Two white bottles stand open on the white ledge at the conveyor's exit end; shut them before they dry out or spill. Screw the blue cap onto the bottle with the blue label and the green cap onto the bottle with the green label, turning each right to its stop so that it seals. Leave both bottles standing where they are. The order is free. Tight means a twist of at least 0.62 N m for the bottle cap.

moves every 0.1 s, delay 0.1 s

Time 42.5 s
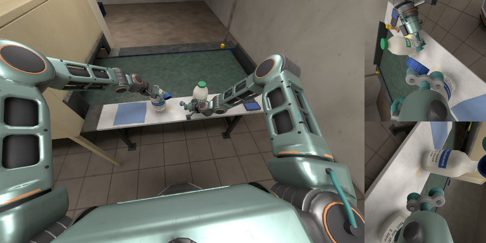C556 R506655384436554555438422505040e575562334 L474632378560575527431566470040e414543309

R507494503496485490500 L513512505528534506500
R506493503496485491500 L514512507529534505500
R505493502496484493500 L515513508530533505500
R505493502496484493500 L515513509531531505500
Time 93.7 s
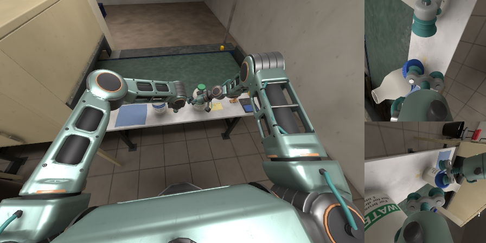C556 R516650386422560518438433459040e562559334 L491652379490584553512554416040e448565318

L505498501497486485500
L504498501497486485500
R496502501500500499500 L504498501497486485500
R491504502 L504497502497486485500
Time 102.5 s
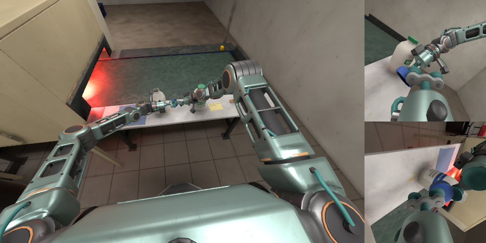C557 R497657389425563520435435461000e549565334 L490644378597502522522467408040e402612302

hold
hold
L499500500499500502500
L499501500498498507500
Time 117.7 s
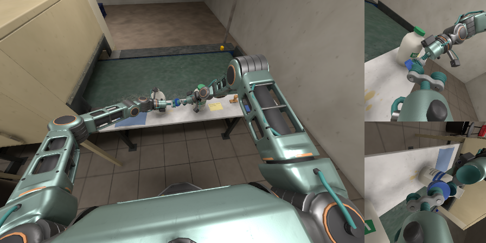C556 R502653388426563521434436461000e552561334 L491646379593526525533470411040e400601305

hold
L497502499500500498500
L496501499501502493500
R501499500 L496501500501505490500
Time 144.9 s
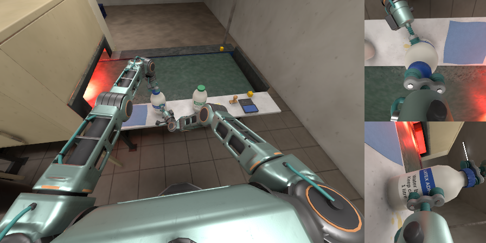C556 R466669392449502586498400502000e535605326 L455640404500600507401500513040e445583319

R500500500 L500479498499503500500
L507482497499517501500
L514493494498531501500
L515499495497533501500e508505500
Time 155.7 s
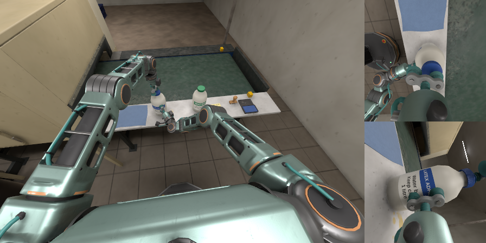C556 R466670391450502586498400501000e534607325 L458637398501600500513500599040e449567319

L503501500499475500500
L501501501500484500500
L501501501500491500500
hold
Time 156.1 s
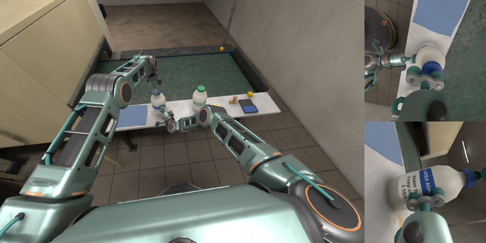C556 R466670391450502586498400501000e534607325 L460637398501600500481500598040e450566319

hold
hold
hold
hold
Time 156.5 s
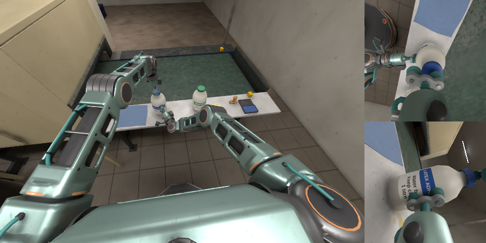C556 R466670391450502586498400501000e534607325 L460637398501600500479501598040e451566319

L499502502
hold
hold
hold
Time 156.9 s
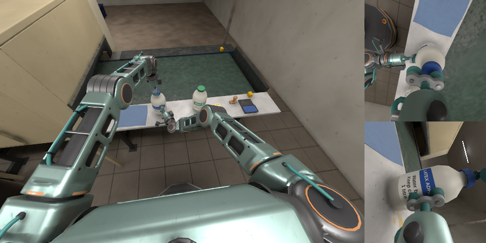C556 R466670391450502586498400501000e534607325 L460637398501600500480501598040e451567319

L499502501
L499505502
L499508503500500500460
L499510502
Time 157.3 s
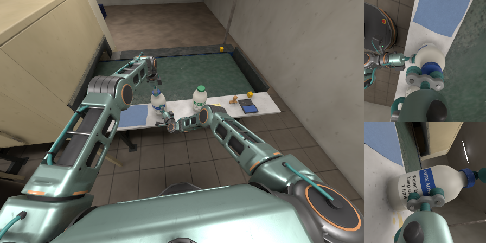C556 R466670391450502586498400501000e534607325 L459638398501600499480501598040e450568319

L500508501
L500505501
hold
L500502501
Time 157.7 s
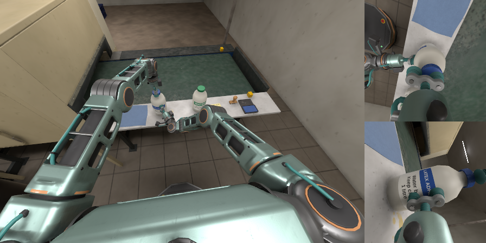C556 R466671391450502586498400501000e534607325 L459641399501600500480500598000e450571319

L500505501
L500508501
L500511501
L500514500
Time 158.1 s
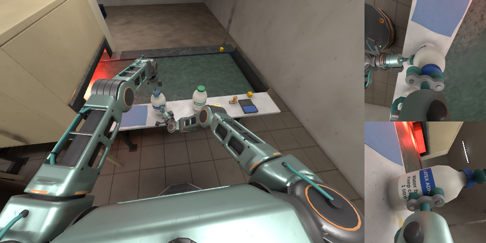C556 R466671392450502586498400501000e534607326 L459641399500600501480499598000e451570320

L500516500
L500517500
L500518500
L500518500497502499500
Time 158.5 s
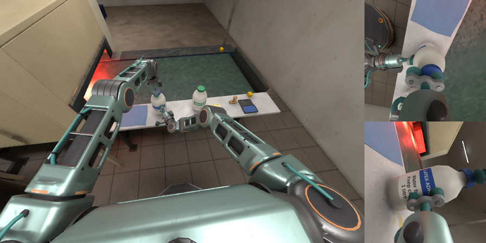C556 R466671392450502586498400501000e534608326 L459641400500600502480498598000e451571320

L499518500497505500500
L499518500497509500500
L498518500497512499500
R500502501499499500500 L498518500497514499500
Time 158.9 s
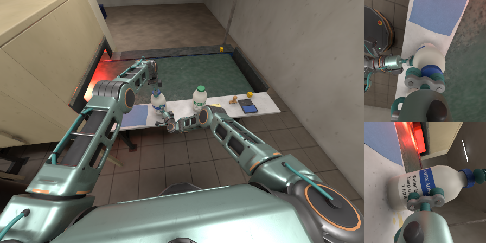C556 R466671392450502587498400501000e534608326 L459642400500600502486498599000e451572320

L498518500497515500500
L497519499497515500500
L497519499497514499500
L497519499497514499500
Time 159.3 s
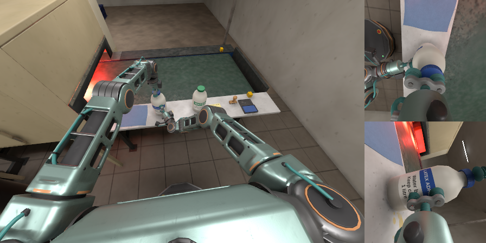C556 R466671392450502587498400501000e534608326 L459643400500600502503498600000e450572320

L496518499497514500500
L496519499497513500500
L496519499497511500500
hold
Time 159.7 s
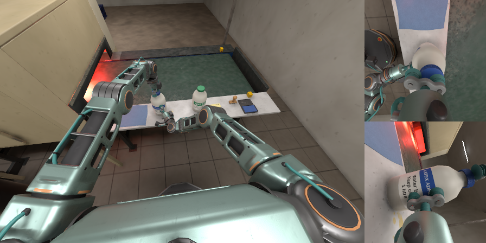C556 R465671392450502587498400501000e534608326 L458643400501600502518498598000e449573320

hold
R501502502499499500530 L497507499497502500530
R501502501 L497495499
R504502497 L497483499
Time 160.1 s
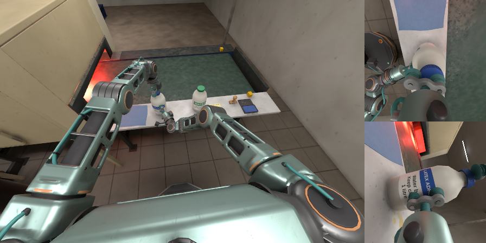C556 R465670391450502587498400501000e534607325 L458643399501600501521499598000e449573319

R507502491 L497472499
R510499483499499500500 L499472495501502500500
R513498478498500499500 L500475492504501500500
R515498477493500496500 L500481486510501499500
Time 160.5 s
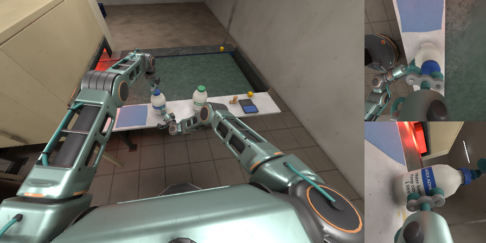C557 R469671385449503586498400503040e536604326 L458633398501600502522498597040e449564318

R515498476487500493500 L499487480515500498500
R515497475484500491500 L498488476518500498500
R515496471481500489500 L497488471521500497500e515444471
R516496469478499487500 L496489467524500497500e507447469
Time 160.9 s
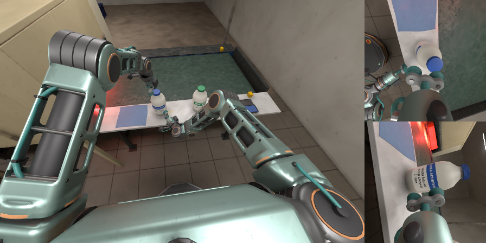C556 R476670375452525584487403521040e543593332 L457627390503597525523475594040e456539310

R514495472479499488500 L496491468523499498500e499458473
R512495478482499490500 L497493474519499498500e493472481
R509497486488500493500 L498496483513500499500e491483489
R505499493493500496500 L498498491507500500500e492491495
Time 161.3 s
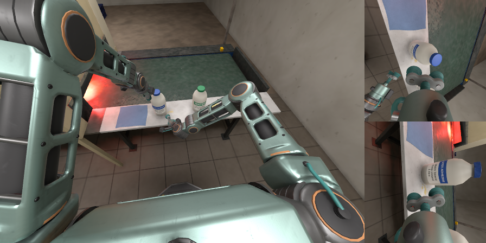C556 R481669364457553573473415546040e562588335 L456623378506584553521447582040e456521299

R502500497496500498500 L499500497
hold
hold
hold
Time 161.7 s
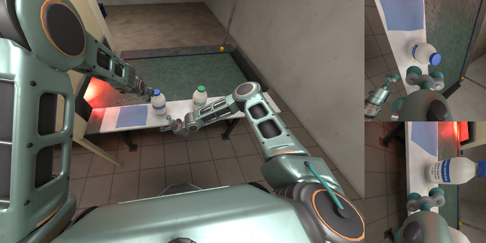C557 R482669362459558570471418550040e566588335 L456623376506582556521444580040e454519297

hold
hold
hold
L500500499
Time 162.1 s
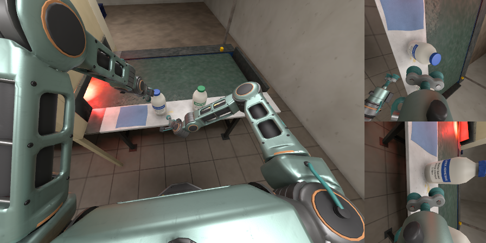C556 R482669362459558570471418550040e566588335 L456623376506583556521444580040e454519297

hold
hold
hold
hold
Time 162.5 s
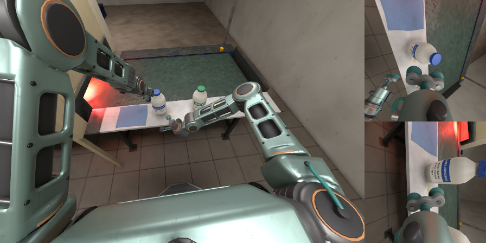C556 R482669363459558570471418550040e566589335 L455623376506583556521444580040e454519297

hold
hold
hold
hold
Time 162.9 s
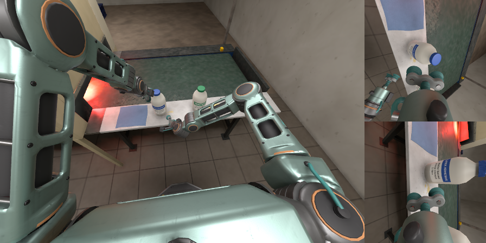C556 R482669362459558570471418550040e566589335 L455623376506583556521444580040e454519297

hold
hold
hold
hold
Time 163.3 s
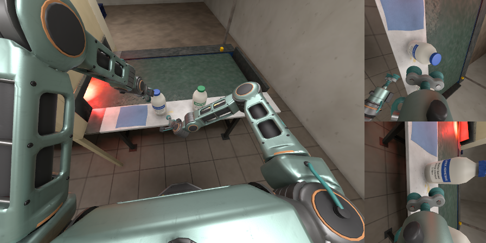C556 R482669362459558570471418550040e566589335 L455623376506583556521444580040e454519297

hold
hold
hold
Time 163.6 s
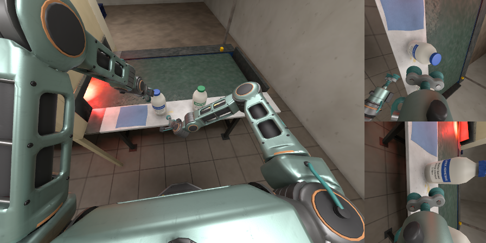C556 R482669362459558570471418550040e566589335 L455623376506583556521444580040e454519297

hold
hold
hold
hold
hold
hold
hold
hold
hold
hold
R500500500
done
